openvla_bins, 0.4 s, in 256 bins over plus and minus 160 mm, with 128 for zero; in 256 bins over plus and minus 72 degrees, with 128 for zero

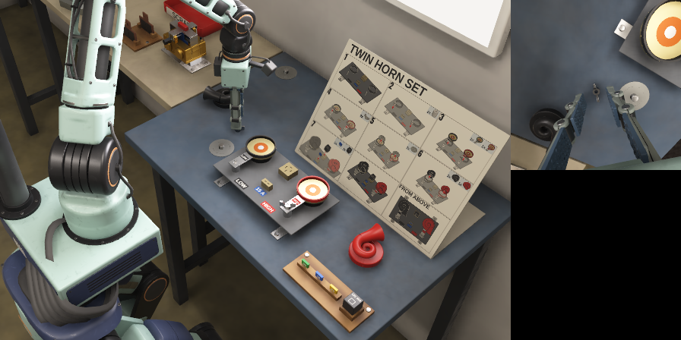R -45 -136 1529, -1 70 72, -9 71 -69, 38. Base. Camera 1056, 1 -69 -72

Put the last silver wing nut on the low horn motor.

129 141 141 128 130 130 70 128 128 128
